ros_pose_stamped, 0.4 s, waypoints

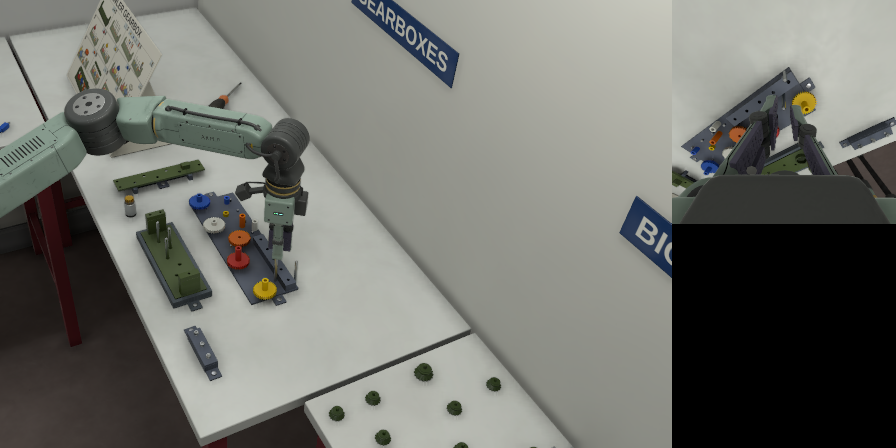R 718 -362 903, -1 0 -100, -85 -53 0, 16. Base. Camera -121 -1043 1921, 63 41 -66, 61 -78 9
pose: {position: {x: 0.7176, y: -0.3624, z: 0.9027}, orientation: {x: 0.875, y: -0.484, z: -0.003, w: 0.000}}
gripper: {position: 0.0160}
base: {forward: 0.0000, left: 0.0000, turn_left: 0.000}

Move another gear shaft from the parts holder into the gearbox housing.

pose: {position: {x: 0.7201, y: -0.3651, z: 0.8659}, orientation: {x: 0.875, y: -0.483, z: 0.001, w: 0.001}}
base: {forward: -0.0002, left: 0.0000, turn_left: 0.000}
